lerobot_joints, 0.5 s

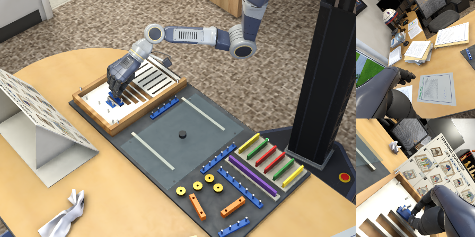R joints 91 15 -40 87 48 -53 -60, 430 -539 56, 31 -23 -92, 94 -5 33, 0, tips 15 39 124, 16 56 125, 7 44 65, -10 42 58, -22 41 52. L joints 74 82 -32 115 83 -115 29, 371 334 413, 0 0 -100, -100 0 0, 96, tips 15 12 123, 21 -106 124, 4 -106 125, -13 -107 122, -28 -104 102. Torso joints 554. Base. Camera 1179 297 1189, -52 -40 -76, -58 82 -4
{"right_j1.pos": 91.0, "right_j2.pos": 15.5, "right_j3.pos": -39.9, "right_j4.pos": 87.1, "right_j5.pos": 47.8, "right_j6.pos": -53.4, "right_j7.pos": -59.6, "right_grip.pos": 0, "right_thumb_x.pos": 15.2, "right_thumb_y.pos": 39.3, "right_thumb_z.pos": 124.3, "right_index_x.pos": 16.2, "right_index_y.pos": 56.0, "right_index_z.pos": 125.4, "right_middle_x.pos": 6.7, "right_middle_y.pos": 44.2, "right_middle_z.pos": 65.0, "right_ring_x.pos": -9.7, "right_ring_y.pos": 41.8, "right_ring_z.pos": 57.7, "right_little_x.pos": -21.7, "right_little_y.pos": 41.3, "right_little_z.pos": 52.2, "left_j1.pos": 73.7, "left_j2.pos": 81.8, "left_j3.pos": -32.2, "left_j4.pos": 115.0, "left_j5.pos": 83.1, "left_j6.pos": -115.3, "left_j7.pos": 28.7, "left_grip.pos": 100, "left_thumb_x.pos": 15.0, "left_thumb_y.pos": 12.0, "left_thumb_z.pos": 123.1, "left_index_x.pos": 21.1, "left_index_y.pos": -105.6, "left_index_z.pos": 124.2, "left_middle_x.pos": 4.0, "left_middle_y.pos": -106.2, "left_middle_z.pos": 125.3, "left_ring_x.pos": -12.5, "left_ring_y.pos": -106.9, "left_ring_z.pos": 121.5, "left_little_x.pos": -28.1, "left_little_y.pos": -104.4, "left_little_z.pos": 102.2, "t1.pos": 554.2, "forward.pos": 0.0, "left.pos": 0.0, "turn_left.pos": 0.0}

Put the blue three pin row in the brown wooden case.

{"right_j1.pos": 81.9, "right_j2.pos": 25.8, "right_j3.pos": -40.3, "right_j4.pos": 84.1, "right_j5.pos": 35.6, "right_j6.pos": -64.9, "right_j7.pos": -42.5, "right_grip.pos": 0, "right_thumb_x.pos": 15.7, "right_thumb_y.pos": 45.7, "right_thumb_z.pos": 122.2, "right_index_x.pos": 17.1, "right_index_y.pos": 50.1, "right_index_z.pos": 123.4, "right_middle_x.pos": 6.6, "right_middle_y.pos": 44.2, "right_middle_z.pos": 64.8, "right_ring_x.pos": -9.7, "right_ring_y.pos": 41.9, "right_ring_z.pos": 57.6, "right_little_x.pos": -21.1, "right_little_y.pos": 40.5, "right_little_z.pos": 52.8, "left_j1.pos": 73.7, "left_j2.pos": 81.9, "left_j3.pos": -32.2, "left_j4.pos": 115.0, "left_j5.pos": 83.2, "left_j6.pos": -115.4, "left_j7.pos": 28.8, "left_grip.pos": 100, "left_thumb_x.pos": 15.0, "left_thumb_y.pos": 12.0, "left_thumb_z.pos": 123.1, "left_index_x.pos": 21.1, "left_index_y.pos": -105.6, "left_index_z.pos": 124.2, "left_middle_x.pos": 4.0, "left_middle_y.pos": -106.2, "left_middle_z.pos": 125.3, "left_ring_x.pos": -12.5, "left_ring_y.pos": -106.9, "left_ring_z.pos": 121.5, "left_little_x.pos": -28.1, "left_little_y.pos": -104.4, "left_little_z.pos": 102.2, "t1.pos": 553.7, "forward.pos": -0.2, "left.pos": 0.0, "turn_left.pos": 0.0}
